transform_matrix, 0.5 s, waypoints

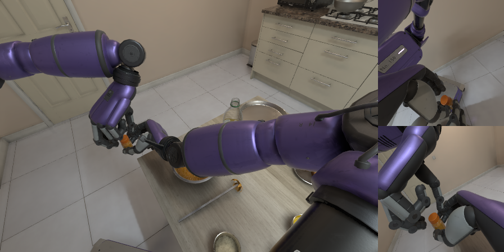R 652 -44 94, -17 85 -50, 98 19 -1, 35, tips 23 50 218, 41 110 219, 11 113 220, -17 75 98, -39 73 89. L 648 -36 161, 0 0 -100, 84 -54 0, 54, tips 27 -42 218, 42 -122 219, 11 -122 219, -17 -72 112, -38 -70 100. Camera 259 -457 679, 67 20 -72, 22 -97 -7
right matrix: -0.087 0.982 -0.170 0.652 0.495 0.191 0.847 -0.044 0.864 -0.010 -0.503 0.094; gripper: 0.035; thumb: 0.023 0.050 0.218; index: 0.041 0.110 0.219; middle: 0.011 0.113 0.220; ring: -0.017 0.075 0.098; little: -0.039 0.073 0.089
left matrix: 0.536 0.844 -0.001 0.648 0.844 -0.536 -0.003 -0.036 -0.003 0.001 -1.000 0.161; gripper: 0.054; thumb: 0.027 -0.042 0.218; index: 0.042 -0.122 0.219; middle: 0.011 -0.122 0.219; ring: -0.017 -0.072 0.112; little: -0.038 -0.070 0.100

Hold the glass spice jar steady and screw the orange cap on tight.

right matrix: -0.088 0.982 -0.169 0.652 0.495 0.191 0.848 -0.067 0.865 -0.009 -0.502 0.105; gripper: 0.020; thumb: 0.027 0.075 0.211; index: 0.039 0.098 0.216; middle: 0.010 0.102 0.216; ring: -0.018 0.075 0.098; little: -0.038 0.073 0.089
left matrix: 0.000 1.000 -0.001 0.670 1.000 0.000 0.000 -0.043 0.000 -0.001 -1.000 0.256; thumb: 0.026 -0.041 0.218; ring: -0.017 -0.071 0.115; little: -0.036 -0.068 0.105
